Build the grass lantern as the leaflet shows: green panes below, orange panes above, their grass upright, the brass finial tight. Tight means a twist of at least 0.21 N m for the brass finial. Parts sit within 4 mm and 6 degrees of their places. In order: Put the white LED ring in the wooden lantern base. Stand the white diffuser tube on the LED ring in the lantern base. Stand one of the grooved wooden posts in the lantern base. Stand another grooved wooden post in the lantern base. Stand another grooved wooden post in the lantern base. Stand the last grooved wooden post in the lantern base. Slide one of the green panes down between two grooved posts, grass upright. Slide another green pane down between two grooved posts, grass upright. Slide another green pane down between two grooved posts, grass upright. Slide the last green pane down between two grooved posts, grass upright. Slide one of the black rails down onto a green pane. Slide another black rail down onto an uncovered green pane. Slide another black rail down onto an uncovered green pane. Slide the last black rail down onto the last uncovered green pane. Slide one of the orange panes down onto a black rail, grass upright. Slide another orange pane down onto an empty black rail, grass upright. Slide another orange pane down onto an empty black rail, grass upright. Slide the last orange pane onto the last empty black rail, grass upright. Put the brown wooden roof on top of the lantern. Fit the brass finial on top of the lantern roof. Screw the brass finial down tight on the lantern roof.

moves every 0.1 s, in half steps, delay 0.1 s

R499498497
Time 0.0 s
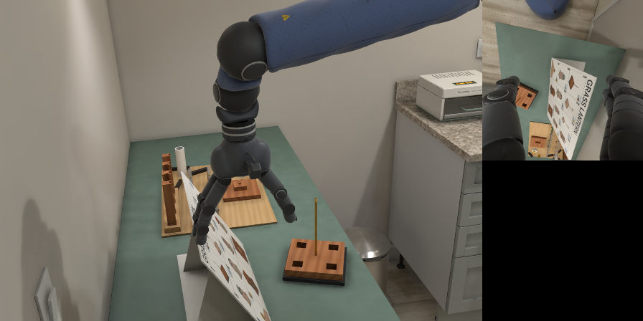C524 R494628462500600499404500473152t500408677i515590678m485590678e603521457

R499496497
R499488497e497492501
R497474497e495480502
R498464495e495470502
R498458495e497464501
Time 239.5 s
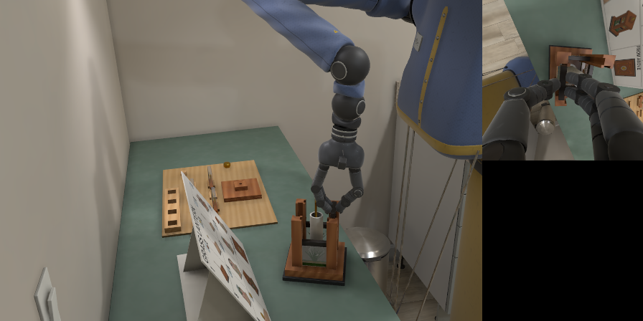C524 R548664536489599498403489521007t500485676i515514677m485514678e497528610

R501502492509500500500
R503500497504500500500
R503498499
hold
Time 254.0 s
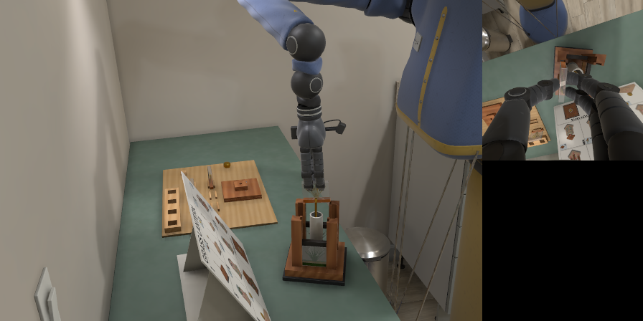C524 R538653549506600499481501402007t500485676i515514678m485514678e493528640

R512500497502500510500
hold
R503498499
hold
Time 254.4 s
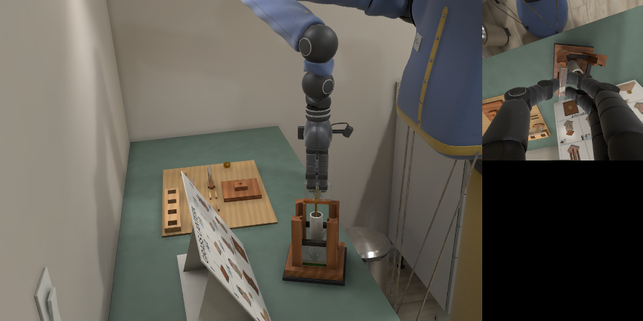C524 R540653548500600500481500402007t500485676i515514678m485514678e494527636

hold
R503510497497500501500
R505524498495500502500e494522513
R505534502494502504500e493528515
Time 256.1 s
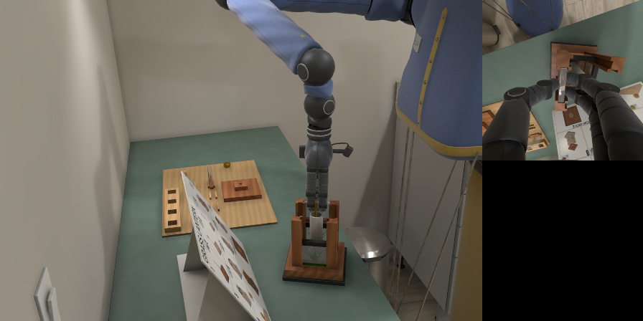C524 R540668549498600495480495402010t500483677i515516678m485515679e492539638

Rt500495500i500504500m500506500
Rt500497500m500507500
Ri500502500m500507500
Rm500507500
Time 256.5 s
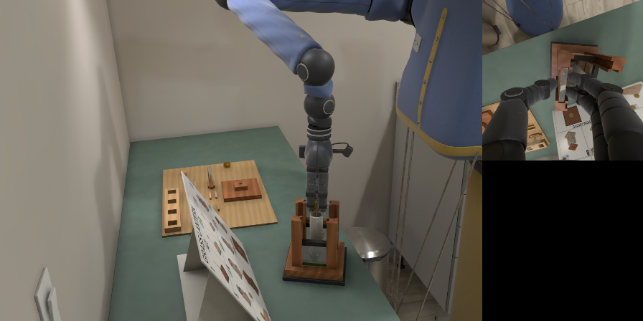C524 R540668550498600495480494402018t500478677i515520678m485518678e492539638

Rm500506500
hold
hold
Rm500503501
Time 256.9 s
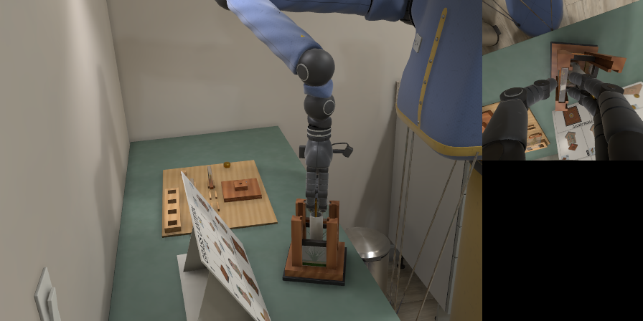C524 R540668550498600495480495402020t500478677i515520678m485522677e492539638

hold
R503488497m500502501
R503472497
R503454497m500500501
R503442497
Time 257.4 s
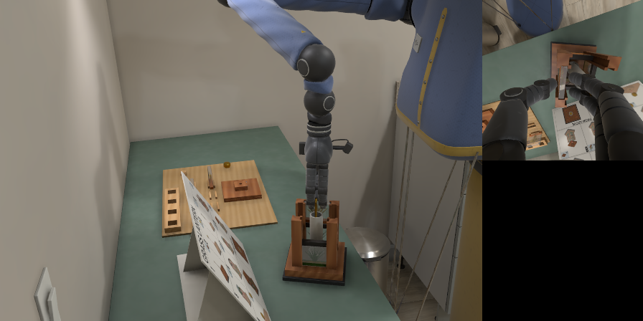C524 R540661549498600495480495402021t500478677i515520678m485523679e492535639

R493448510e508456527
R476472533m500498500
R459494558502492501500m500497499
R442508581502478501500
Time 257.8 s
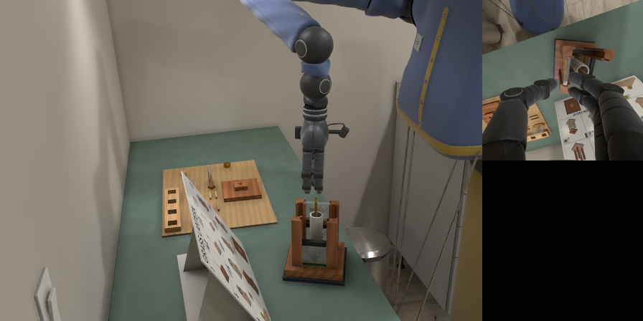C524 R535656557498600495483495402020t500478677i515520678m485522679e493529650

R432514594502464501500e513504624
R431520596504452502500e517502619
R433522593503444503500e523504611
R433522593505442504500
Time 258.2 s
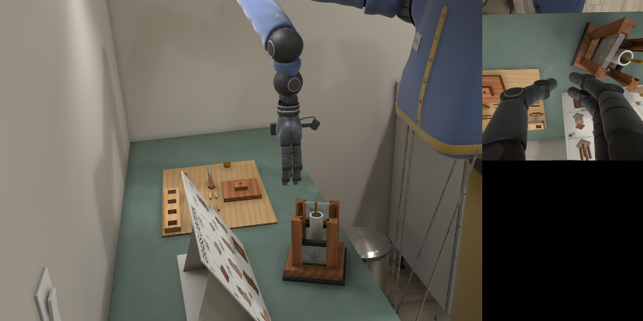C524 R519661579499600496518496402019t500478677i515520678m485521678e497530677

R432522594505442504500
R432522594503442503500e534504601
R432522594503442503500
R432522594504442502500
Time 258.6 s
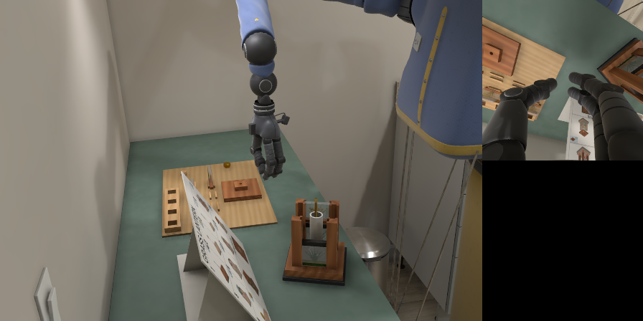C524 R503666600499600497559498419019t500478677i515520678m485521678e505531699

R432524594504440502500e535506575
R430524594505440504500e533500567
R432522594505442504500e531502558
R432522594504442502500e531500553
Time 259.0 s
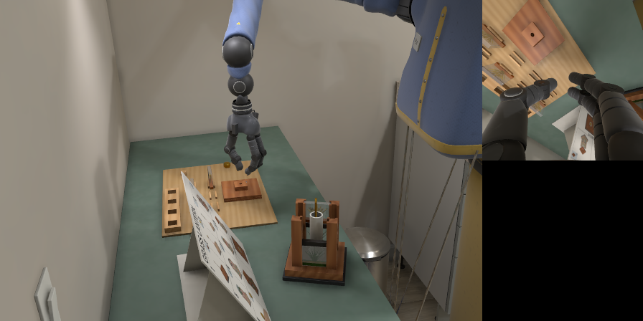C524 R487672622500600498589499453019t500478677i515520678m485521678e512531714

R432522594504442502500e528502545
R432522594504442502500e524504539
R432522594504444502500e524530545
R430526594503452503500e529564559
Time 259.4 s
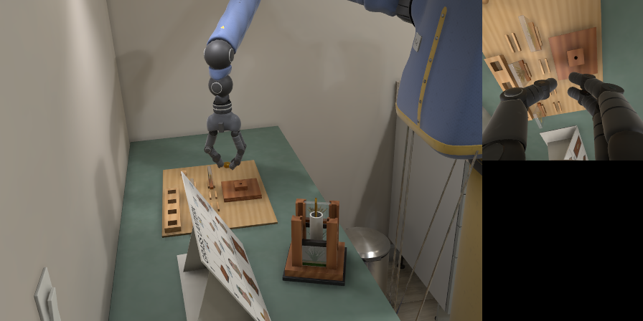C524 R471678644501600499600499496019t500478677i515520678m485521678e518533723

R439528587502466501500e525560548
R449526576502480501500e519552535
R462522551e512548523
R482520525e507536514
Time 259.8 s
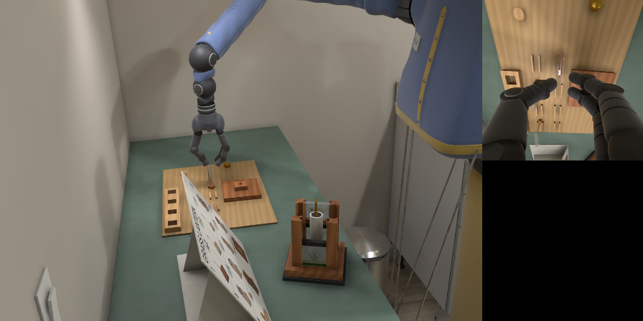C524 R459684661501600499599499514019t500478677i515520678m485521678e523545732

R495512506
R500504500
hold
hold
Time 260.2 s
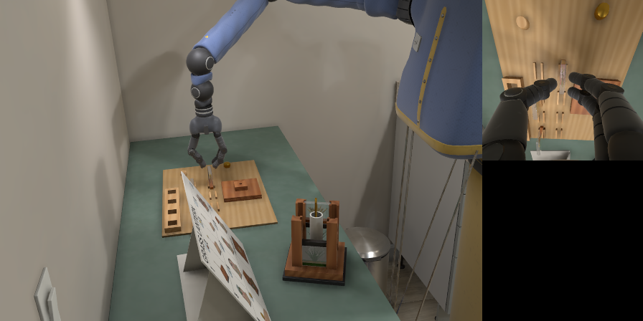C524 R458686663500600500599500514019t500478677i515520678m485521678e523547732

hold
hold
hold
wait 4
R502504496
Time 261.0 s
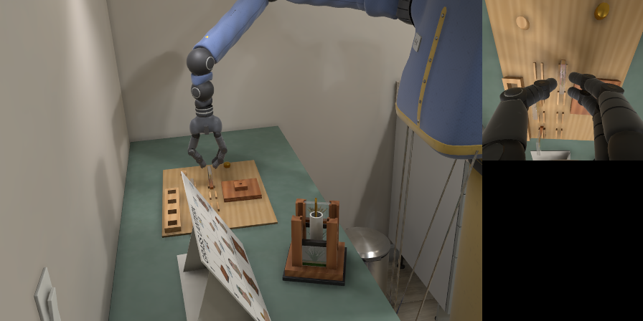C524 R458686663500600500599500513019t500478677i515520678m485521678e523547732

R502512496
R503522499
R503528499
R503524497
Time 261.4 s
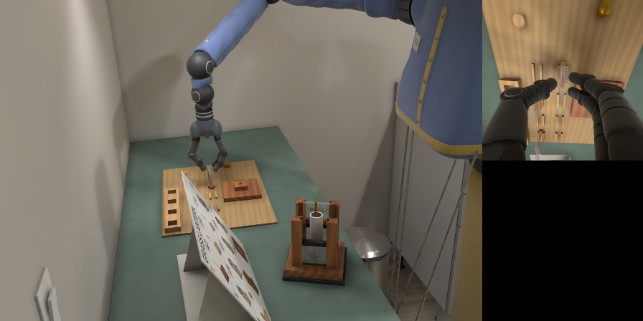C524 R458691662500600500599500513019t500478677i515520678m485521678e522550731

R502514496
hold
hold
hold
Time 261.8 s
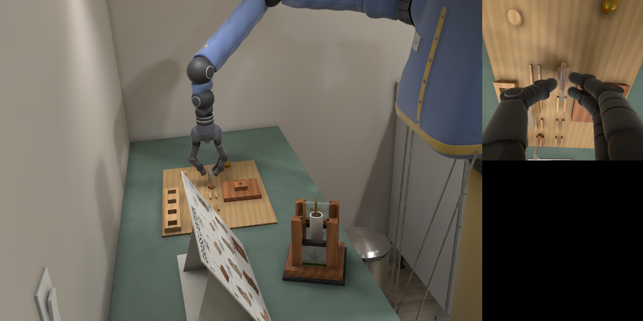C524 R458694662500600500599500514019t500478677i515520678m485521678e521551731

hold
Rt500505500i500495500m500496500
Rm500495500
Rt500506500i500495500m500495500
Rt500506500i500494500m500495500
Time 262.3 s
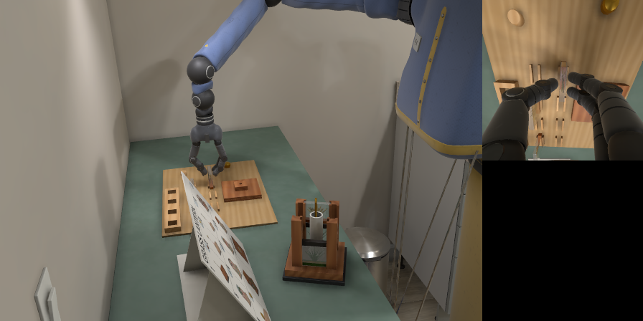C524 R458694662500600500599500513012t500482677i515517678m485517678e521551731

Rt500501500i500494500m500495500
Rt500503499i500497499m500498499
R503498499t500509496i500494497m500494497
Rt500515493i500491495m500491496
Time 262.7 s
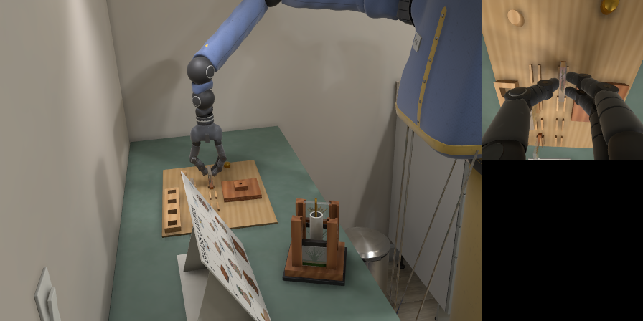C524 R458694662500600500599500513009t500483677i515514679m485515678e521551731

Rt500516493i500490495m500490496
Ri500489496m500489496
hold
Ri500488496
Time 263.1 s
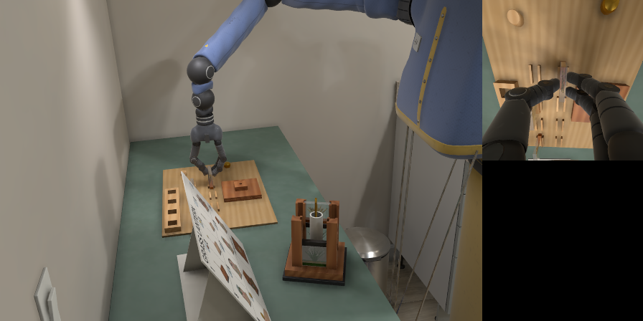C524 R458694662500600500599500513007t500485676i515514678m485515678e521552731

hold
R502494496
R502482496
R506468492
R521458468
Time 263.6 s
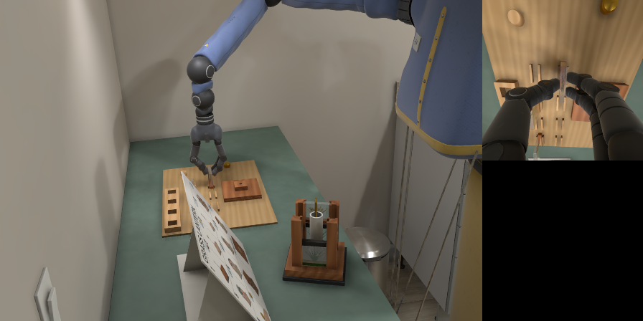C524 R458692662500600500599500513007t500485676i515514678m485515678e522550732

R537454437e489480484
R550454413502504501500e476478465
R556456398503508499500e471482461
R561458393503508499500e465488450
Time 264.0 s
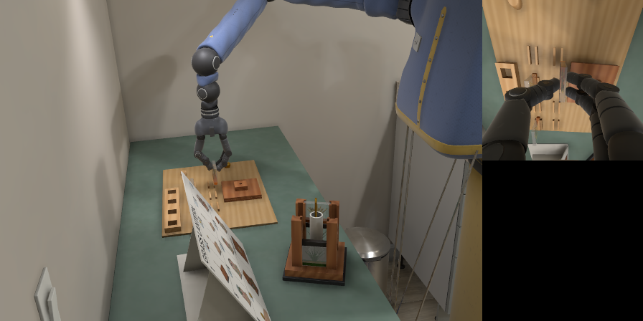C524 R467682647499600501599501511007t500485676i515514678m485515678e518545726

R561460393503510497500e463486444
R561462393503510497500e460488436
R561462392501510498500e460488427
R561460392501510498500
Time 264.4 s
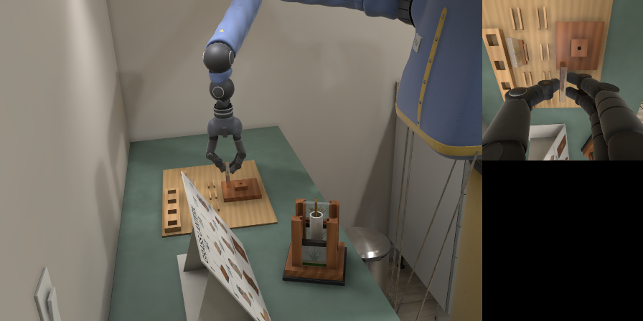C524 R480674624500600503600500504007t500485676i515514678m485515678e509541711

R561462392503510499500
R561462392503510497500
R561462392503512497500e463484405
R561462393503512499500e468482400
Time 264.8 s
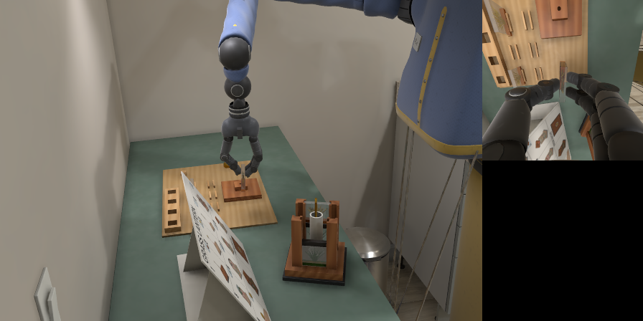C524 R493666600501600505600499495007t500485676i515514678m485515678e500537690

R561462392503510499500e471484402
R563464392503510499500e476484397
R562464394503510499500
R561462393503510499500e487474387
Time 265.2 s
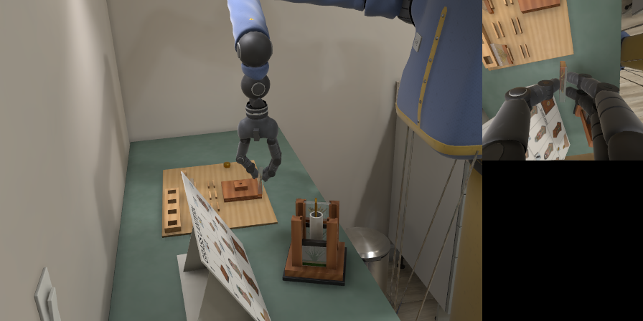C524 R506658576501600508599500487007t500485676i515514678m485515678e494533665

R557464396503510499500e498446381
R556466398503508499500e510424380
R559470402501506498500e516436385
R552476414e514466410
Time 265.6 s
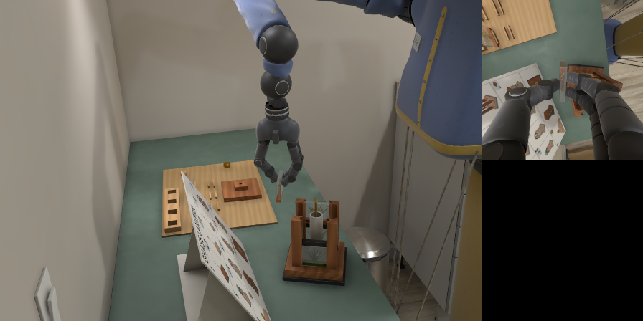C524 R521650550502599510598500479007t500485676i515514678m485515678e496519637

R540486430
R524498456
R513510480
R505510494
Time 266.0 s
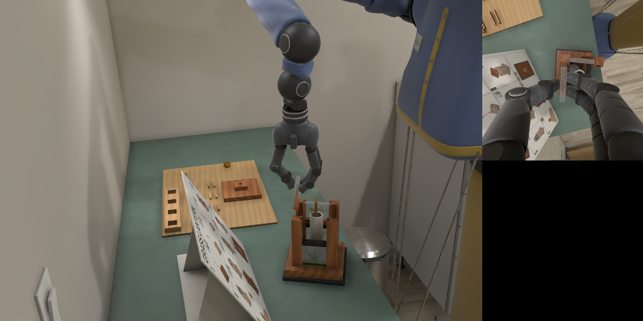C524 R526649540502599510598500479007t500485676i515514678m485515678e497519626

hold
R503496497500502500500
hold
R503498497
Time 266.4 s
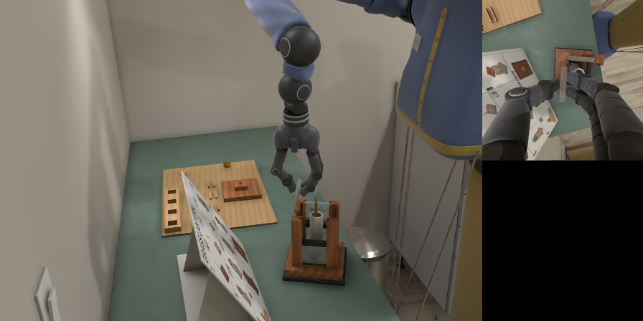C524 R526650540503599510598499478007t500485676i515514678m485515678e497519625

hold
hold
hold
R503500499
hold
